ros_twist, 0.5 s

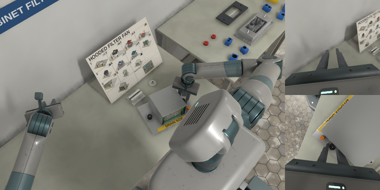R 380 -431 28, 0 -1 -100, 93 36 0, 30. L 696 126 305, 65 -35 -67, -48 -88 0, 30. Camera 16 247 1273, 37 -37 -85, -72 -70 -1

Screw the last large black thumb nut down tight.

right_twist: {linear: {x: 0.000, y: 0.000, z: 0.000}, angular: {x: 0.00, y: 0.00, z: -2.06}}
right_gripper: {position: 0.018}
left_twist: {linear: {x: 0.000, y: 0.000, z: 0.000}, angular: {x: 0.00, y: 0.00, z: 0.00}}
left_gripper: {position: 0.030}
